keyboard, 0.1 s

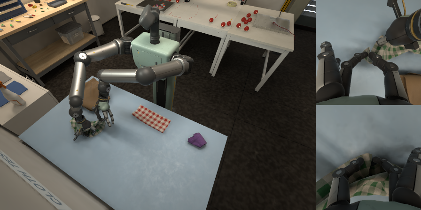R -494 1003 484, 7 98 -19, -97 3 -23, 21, tips 0 -20 145, 23 100 131, 0 19 147, -23 101 130. L -384 877 536, -23 85 -48, -90 0 43, 0, tips 0 9 146, 23 -90 139, 0 -8 148, -23 -80 144. Base. Camera 1824, 0 80 60, 100 0 0

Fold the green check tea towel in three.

R> f1
